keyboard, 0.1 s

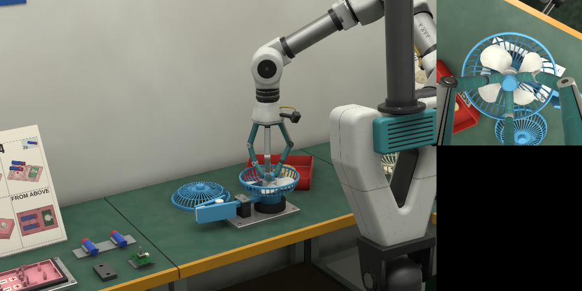R 102 720 1748, 0 100 0, -92 0 -39, 22, tips 0 -18 199, 15 9 199, -15 8 199. Camera 1624, -1 34 94, 100 4 0

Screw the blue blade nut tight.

> q1 x15 thumb 0 -1 0 index 3 1 1 middle -2 2 1
